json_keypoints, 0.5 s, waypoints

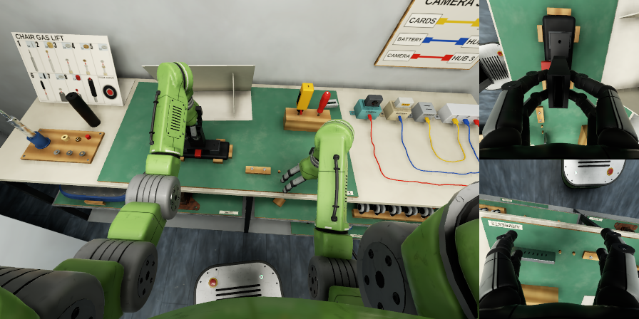R 380 -259 141, 0 0 -100, 0 100 0, 126, tips 18 -74 147, 18 74 147, -18 74 147, -18 -74 147. L 614 106 169, 9 -2 -100, 98 -18 9, 23, tips 18 19 146, 18 -20 146, -18 -20 146, -18 19 146. Base. Camera 100 -8 817, 50 -5 -86, -10 -99 0
{"right": {"points": [379.7, -259.0, 261.3, 379.5, -332.0, 141.2, 379.5, -185.9, 141.3], "thumb": [18.4, -73.8, 146.7], "index": [18.4, 73.6, 146.7], "middle": [-18.4, 73.6, 146.7], "ring": [-18.4, -73.6, 146.7]}, "left": {"points": [603.4, 107.6, 288.1, 635.1, 101.8, 170.5, 592.7, 109.6, 166.6], "thumb": [18.5, 18.9, 145.9], "index": [18.4, -20.3, 146.1], "middle": [-18.4, -20.0, 146.1], "ring": [-18.4, 19.3, 145.8]}, "base": [0.0, 0.0, 0.000]}

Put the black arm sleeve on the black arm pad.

{"right": {"points": [379.4, -258.5, 261.5, 379.3, -331.6, 141.5, 379.2, -185.5, 141.5]}, "left": {"points": [622.8, 102.5, 285.4, 638.0, 99.9, 165.6, 610.2, 104.9, 165.3], "thumb": [18.4, -8.1, 132.5], "index": [18.4, 17.4, 125.4], "middle": [-18.4, 18.9, 125.0], "ring": [-18.4, -18.1, 125.2]}}
